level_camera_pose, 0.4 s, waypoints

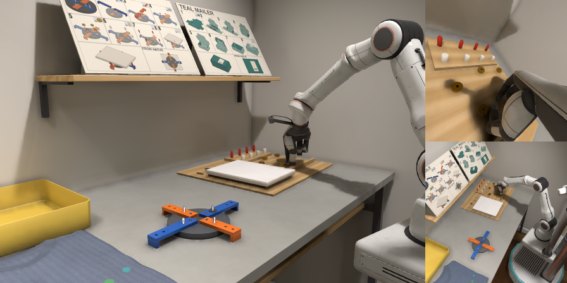R 323 351 1411, 0 100 -1, 9 1 100, 12, tips 25 43 155, 24 91 157, 9 62 105, -14 57 94, -30 56 85. Base. Camera 358, 0 18 98, 100 0 0
R581588603500600499509501600012t500500500i500500500m500500500r500500500l500500500 B500500500

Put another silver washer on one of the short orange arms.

R581588603501600499509501600002t499507500i501492500l499500499
